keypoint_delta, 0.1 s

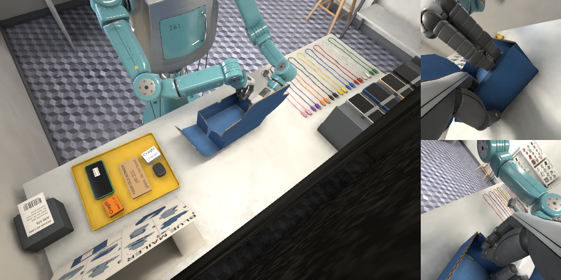R 183 811 675, 3 100 -9, 77 4 64, 0, tips 15 39 124, 21 49 125, 4 46 122. L 237 870 619, -7 95 -30, 76 25 61, 4, tips 14 -37 123, 20 -55 124, 5 -55 125. Base. Camera 890, 5 87 50, 100 -6 0

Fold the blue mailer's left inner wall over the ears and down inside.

R499498496493500501493501501t500504499i500500501m500504502 L499507498496500501503502506t503485495i500509497m500506498
